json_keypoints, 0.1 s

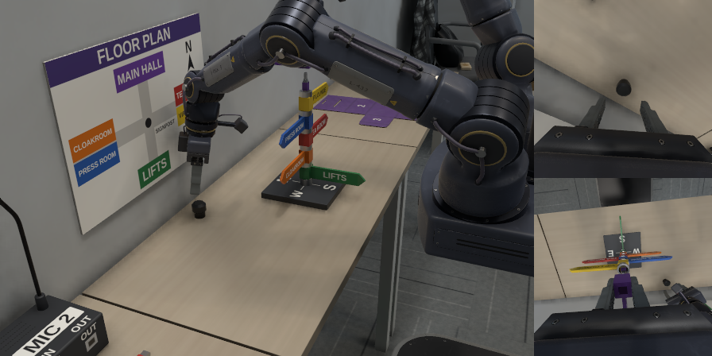R 474 -53 1079, 0 0 -100, 0 100 0, 25. L 653 162 838, 15 9 -98, -49 87 0, 60. Base. Camera 17 1063 1381, 41 -80 -44, -90 -44 -4
{"right": {"points": [473.9, -53.0, 1198.6, 473.6, -75.7, 1078.6, 473.5, -30.5, 1078.6]}, "left": {"points": [635.3, 151.9, 956.6, 633.6, 196.9, 838.4, 673.1, 127.5, 838.4]}, "base": [0.0, 0.0, 0.000]}

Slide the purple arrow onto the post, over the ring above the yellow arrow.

{"right": {"points": [473.7, -52.0, 1181.0, 473.4, -62.1, 1061.0, 473.4, -42.1, 1061.0]}, "left": {"points": [635.0, 152.7, 954.8, 633.3, 197.7, 836.6, 672.8, 128.4, 836.6]}, "base": [0.0, -0.1, 0.000]}
